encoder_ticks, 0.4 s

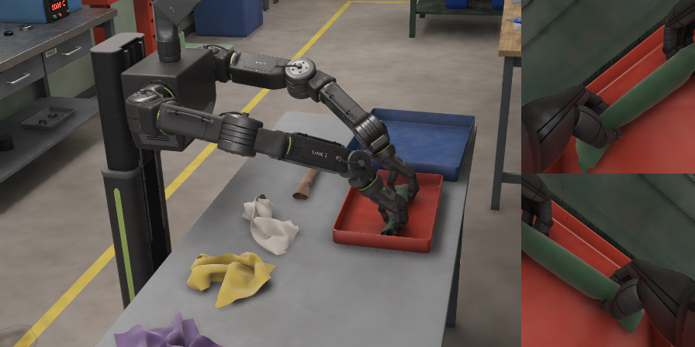R joints 93 24 -120 61 81 -34 54, 706 -156 836, 1 13 -99, 100 -1 0, 9, tips 11 30 103, 17 56 105, 3 47 104, -10 49 101, -23 47 92. L joints 89 0 -116 44 80 -41 59, 707 -11 837, 0 -12 -99, -100 1 0, 20, tips 14 -23 104, 17 -56 105, 3 -56 105, -11 -52 103, -25 -53 92. Torso joints 659. Base. Camera 920 -1788 1757, -30 86 -43, 95 30 -5
3105,2323,686,2744,2964,1662,2659,9,11,30,103,17,56,105,3,47,104,-10,49,101,-23,47,92,3056,2051,724,2547,2955,1582,2724,20,14,-23,104,17,-56,105,3,-56,105,-11,-52,103,-25,-53,92,659,0,0,2048

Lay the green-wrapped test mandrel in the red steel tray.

3110,2329,682,2762,2955,1656,2672,0,16,57,90,17,35,98,4,42,101,-10,47,101,-23,47,92,3061,2058,722,2569,2950,1576,2739,5,16,-54,91,17,-37,99,4,-46,101,-11,-49,102,-24,-51,92,660,0,0,2048
